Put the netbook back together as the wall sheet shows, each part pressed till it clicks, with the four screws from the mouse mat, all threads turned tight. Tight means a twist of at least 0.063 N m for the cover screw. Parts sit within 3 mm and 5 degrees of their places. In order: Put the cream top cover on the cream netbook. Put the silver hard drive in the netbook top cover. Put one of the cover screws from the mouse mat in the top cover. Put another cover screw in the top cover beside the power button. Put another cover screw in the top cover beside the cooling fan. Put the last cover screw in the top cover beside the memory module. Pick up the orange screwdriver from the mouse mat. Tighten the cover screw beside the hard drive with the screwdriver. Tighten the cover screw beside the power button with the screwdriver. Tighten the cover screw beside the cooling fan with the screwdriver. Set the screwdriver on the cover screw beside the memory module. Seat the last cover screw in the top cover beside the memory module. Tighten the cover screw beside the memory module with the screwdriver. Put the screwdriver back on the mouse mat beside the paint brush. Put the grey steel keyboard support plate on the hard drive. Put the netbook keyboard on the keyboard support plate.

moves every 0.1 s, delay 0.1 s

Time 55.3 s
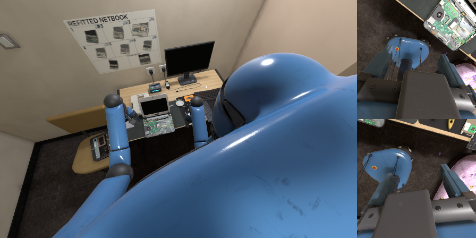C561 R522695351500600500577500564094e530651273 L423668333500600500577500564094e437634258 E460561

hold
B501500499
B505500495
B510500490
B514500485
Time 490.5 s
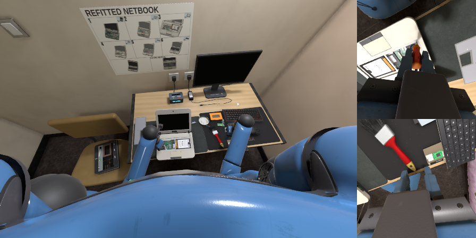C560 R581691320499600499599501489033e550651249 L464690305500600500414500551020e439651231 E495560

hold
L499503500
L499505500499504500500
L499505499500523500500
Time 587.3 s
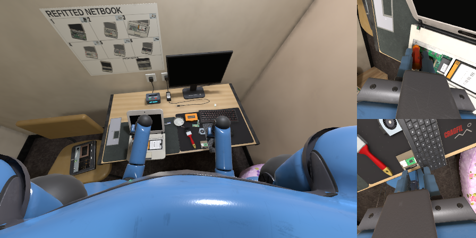C560 R551690317500600500599500489030e549651240 L423692324450587497587550505020e443651247 E495560

L499502500
L499501500
L499501500
L499501499
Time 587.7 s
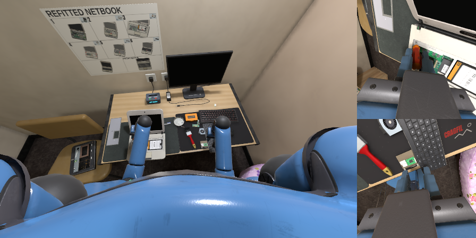C560 R551690317500600500599500489030e549651240 L422693324450587497587550505020e443651246 E495560

L499501499
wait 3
L499501500500500500500
hold
L499501500
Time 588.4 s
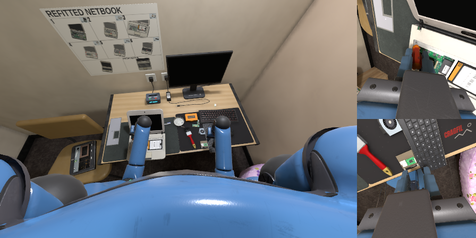C560 R551690317500600500599500489030e549651240 L421693323450586497586550505020e442651246 E495560

hold
hold
L499503500500500501500
L500504500500500502500
L500505500500500504500
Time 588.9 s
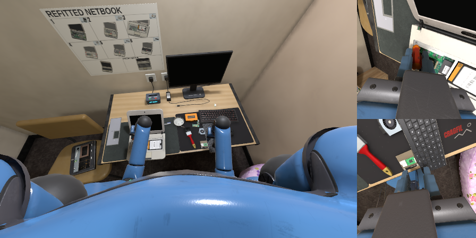C560 R551690318500600500599500489030e549651240 L421694324449586497586551505020e442651246 E495560

L501505500500500505500
L501506500500500506500
L501506500499500506500
L500506500499500506500
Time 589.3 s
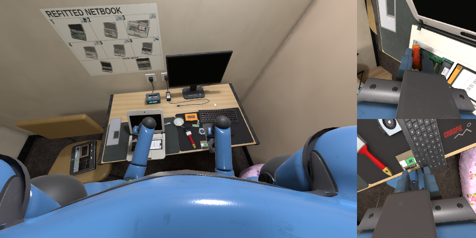C560 R551690318500600500599500489030e549651240 L422695324441581497581559505020e443651247 E495560

L500505500499500506500
hold
L498503500500500501500
hold
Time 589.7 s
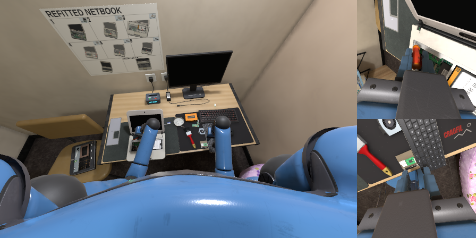C560 R551690318500600500599500489030e549651240 L423695324436576496576565505020e443651248 E495560

hold
L498504500500500502500
L499505500500500505500
L500506500499500507500
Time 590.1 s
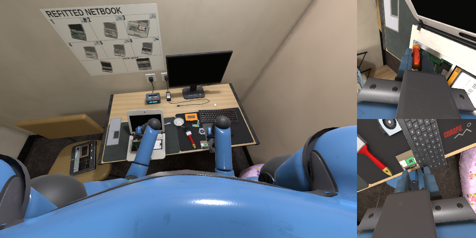C560 R551690318500600500599500489030e549651240 L424696324433574496574567505020e443651248 E495560

L500506500499500507500
L499505500500500505500
L498504499500500504500
hold
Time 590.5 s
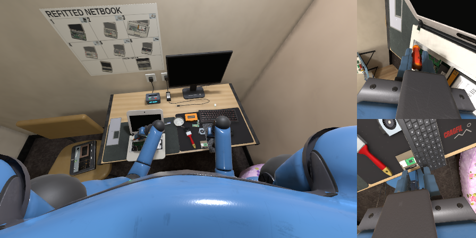C560 R551690318500600500599500489030e549651240 L425697324427568496568574505020e444650250 E495560

L497503500
hold
hold
L498504499500501502500
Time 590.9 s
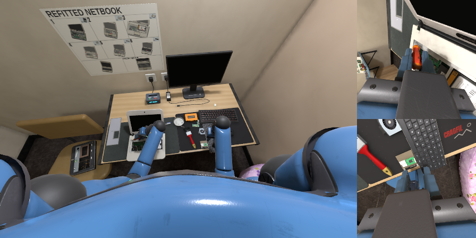C560 R551690318500600500599500489030e549651240 L425697324426567496566575504020e445650251 E495560

L498505500499501505500
L499506500499500505500
L498506500500500505500
L498506499500500505500
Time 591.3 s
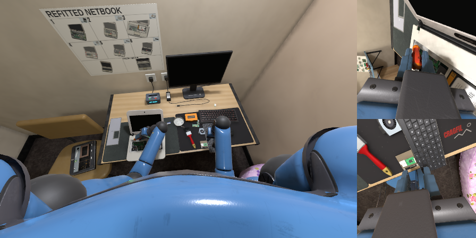C560 R551690318500600500599500489030e549651240 L426698324421561496561579504020e445650252 E495560

L498505500499500504500
hold
L496503499500500500500
L496503499
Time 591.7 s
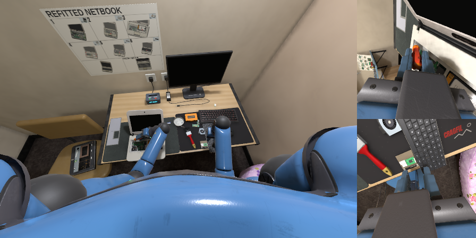C560 R551690318500600500599500489030e549651240 L426699324418557495557582503020e447650254 E495560

hold
hold
L497504499500500502500
L498505499499500504500
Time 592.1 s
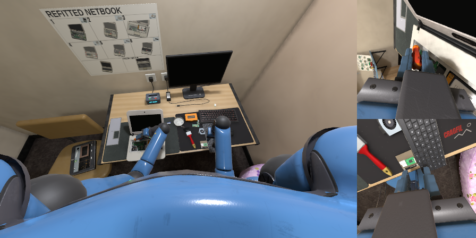C560 R551690318500600500599500489030e549651240 L426699324418556496556583504020e446650253 E495560

L498506500499500505500
L498506500499499505500
L497505499500500505500
L497505499500500504500
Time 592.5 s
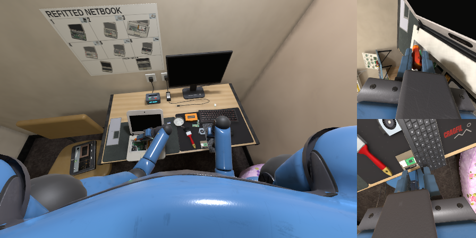C560 R551690318500600500599500489030e549651240 L427700324413549495549587503020e448649256 E495560

hold
hold
hold
L494501499500500496500
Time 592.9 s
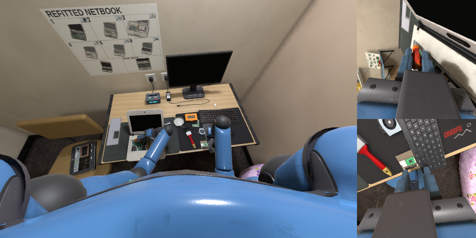C560 R551690318500600500599500489030e549651240 L427701324412546495546589503020e449649257 E495560

L493500499500500492500
L492499499500500489500
L491499499500500489500
L490499498501500488500
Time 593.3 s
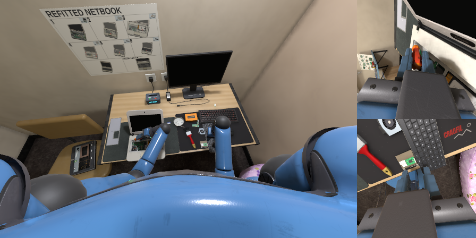C560 R551690318500600500599500489030e548651240 L426699324418557495557582503020e447650254 E495560

L490500498502499489500
L492502499505496494500
L493504499507493499500
L494505499501498500500
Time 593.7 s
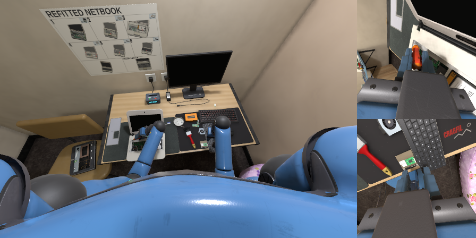C560 R551690318500600500599500489030e548651240 L425697324425566496566574511020e444650251 E495560

L494505499493506499500
L494505499488510499500
L494505499489509499500
L494505499498502499500
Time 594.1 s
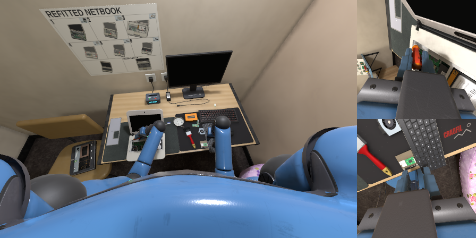C560 R551690318500600500599500489030e548651240 L425697324425566495567575498020e444650251 E495560

L494505499506495500500
L494505499506495500500
L494505499502498500500
hold
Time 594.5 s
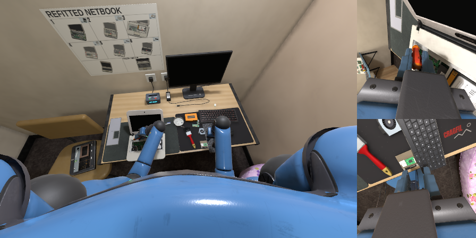C560 R551690318500600500599500489030e548651240 L425697324426567496566575504020e444650251 E495560

hold
L495506499500500503500
L496507499499500505500
L497507499499500506500
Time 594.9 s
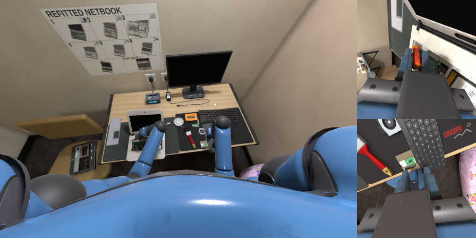C560 R551690318500600500599500489030e548651240 L425698324423564496564577504020e445650251 E495560

L497507499499500506500
L497506499499500506500
L496505499500500505500
L496505499500500504500
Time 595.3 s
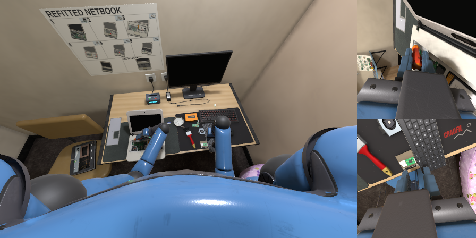C560 R551690318500600500599500489030e548651240 L426699324418556496556583503020e446650253 E495560

L496505499499500504500
L496504499
hold
hold
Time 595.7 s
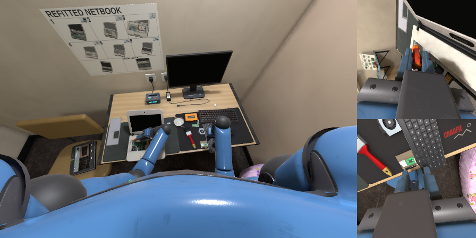C560 R551690318500600500599500489030e549651240 L427700324415553495553585503020e447650255 E495560

L496504499500499502500
L497504499500499504500
L497505499499500504500
L497504499499500504500
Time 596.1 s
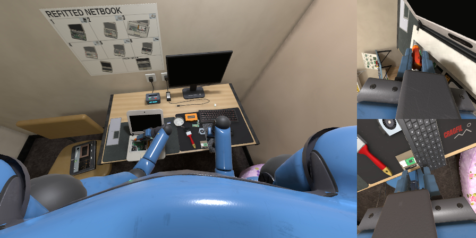C560 R551690318500600500599500489030e549651240 L427700324413549495549587503020e448649256 E495560

L496504499499500504500
L496504499500500503500
L496503499
hold
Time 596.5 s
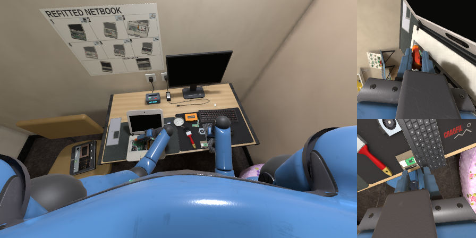C560 R551690318500600500599500489030e549651240 L427701324411545495544590503020e449649258 E495560

hold
L497500499500500498500
L497498500500500495500
L499497500500499495500
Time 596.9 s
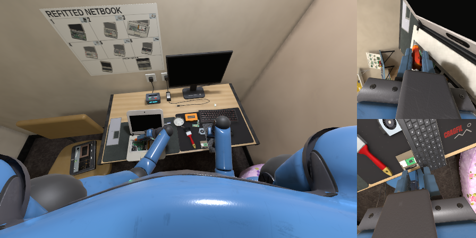C560 R551690317500600500599500489030e549651240 L427701324412547496546588503020e449649257 E495560

L501496499500500496500
L501496498500500497500
L501497499500499497500
L499500500
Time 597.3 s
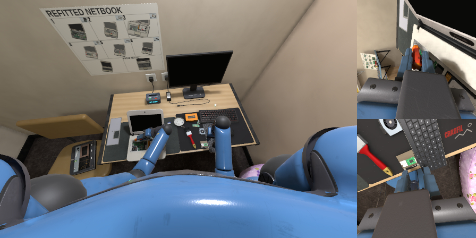C560 R551690317500600500599500489030e549651240 L428699324415552495552585503020e448649255 E495560

L497502500
L496503500
L496503499
L496505499500501503500
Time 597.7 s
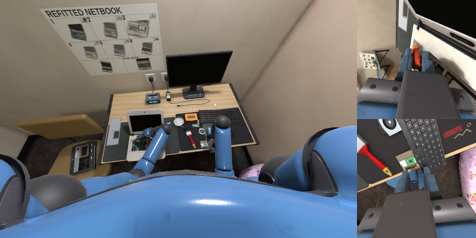C560 R551690318500600500599500489030e549651240 L427700324415552494552585503020e448650255 E495560

L497506500500501505500
L497506500499500506500
L496505500499500505500
hold
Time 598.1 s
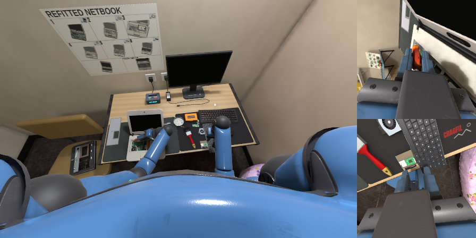C560 R551690318500600500599500489030e549651240 L427701324411545495545589503020e449649257 E495560

hold
hold
L496503499502499501500
L496503499503498502500
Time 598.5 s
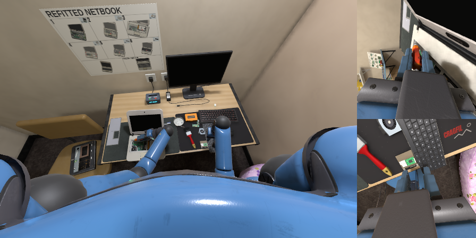C560 R551690318500600500599500489030e549651240 L427701324411544495544590503020e449649258 E495560

L496503499504498502500
L496503499503498502500
L496503499500500502500
L496502499497501501500
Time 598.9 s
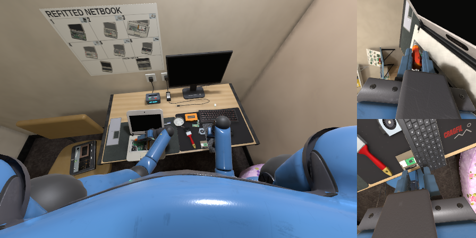C560 R551690318500600500599500489030e549651240 L427701324409542494541591508020e450649259 E495560

L496502499495502500500
L496502499495502500500
L496502499497502500500
hold
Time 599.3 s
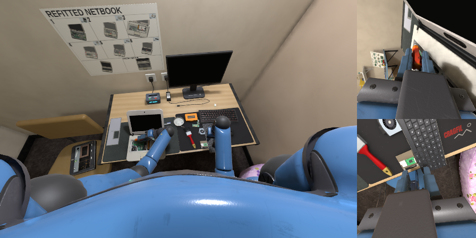C560 R551690318500600500599500489030e549651240 L428702324409541495541591502020e450648259 E495560

hold
L495501499504498498500
L494500499509496496500
L493501499512494496500
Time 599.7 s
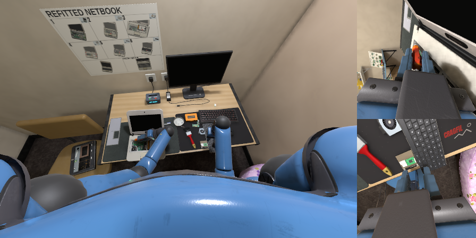C560 R551690318500600500599500489030e549651240 L427701324410543495543590506020e450649259 E495560

L494501499511494498500
L494502499502499499500
L495503499492504499500
L495503499487507499500
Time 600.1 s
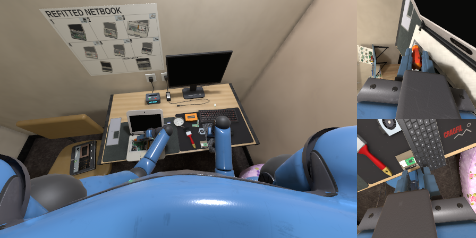C560 R551690318500600500599500489030e549651240 L427701324412546495545588515020e449649257 E495560

L495503498486507499500
L495503498488506499500
L495503499491504499500
L495503499499500501500
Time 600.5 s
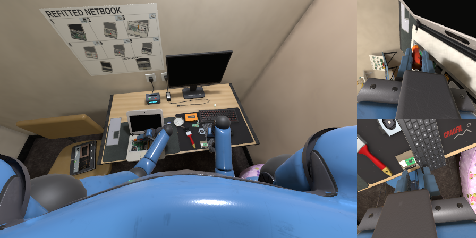C560 R551690318500600500599500489030e549651240 L427701324411546495547588494020e449649257 E495560

L496504499506497503500
L496504499508496504500
L496504499508496503500
L496503499
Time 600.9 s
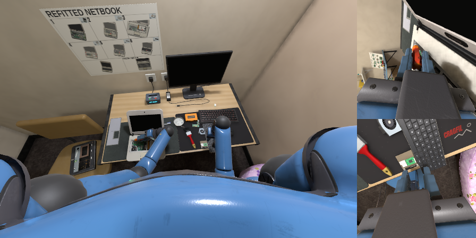C560 R551690318500600500599500489030e549651240 L427701324410543495543590503020e449649258 E495560

L496502499501499501500
hold
L496502499500500500500
hold
L495501498503499498500
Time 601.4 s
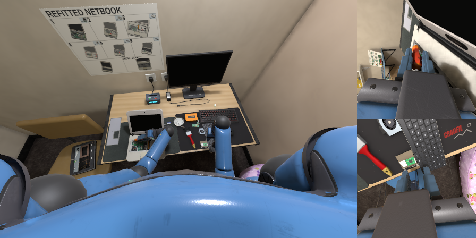C560 R551690317500600500599500489030e549651240 L427702324409542495542591506020e450649259 E495560

L494501498506497497500
L494501499508496497500
L494501499509495498500
L494502499501499498500
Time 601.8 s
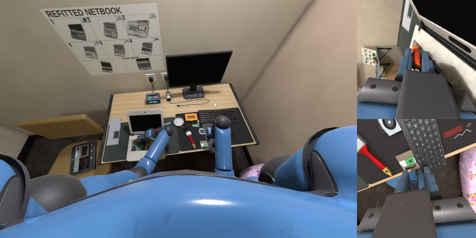C560 R551690318500600500599500489030e549651240 L427701324411545495544588515020e449649257 E495560

L495503498491504499500
L495503498486507499500
L495503498486507499500
L495503498488506499500
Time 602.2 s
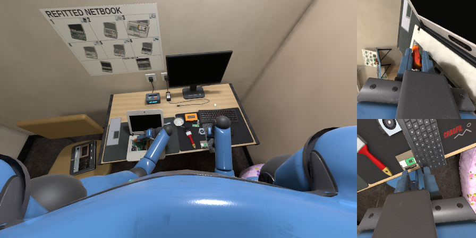C560 R551690318500600500599500489030e549651240 L427701324412546495546589506020e449649257 E495560

L495503498491504499500
L495503499499500501500
L495504499506497503500
L496504499508496504500
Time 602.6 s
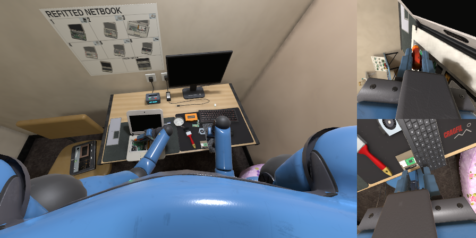C560 R551690318500600500599500489030e549651240 L427701324411546495546589494020e449649257 E495560

L496504499508496504500
hold
hold
hold
